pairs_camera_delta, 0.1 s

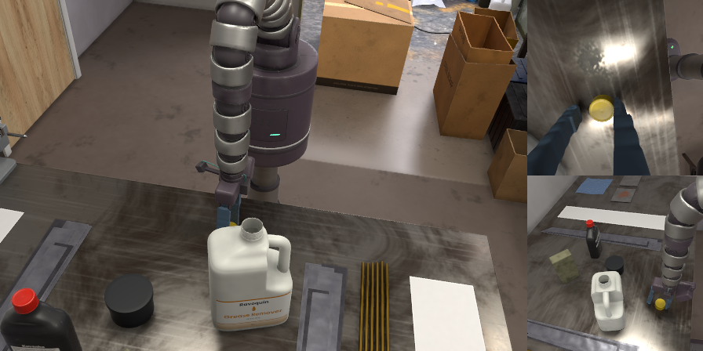R -91 135 1430, -4 75 66, 25 -64 73, 72. Camera 1951, 5 -75 -66

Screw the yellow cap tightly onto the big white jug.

position x=+1 y=+1 z=+1 rotation rx=-0.3 ry=+0.1 rz=-0.1
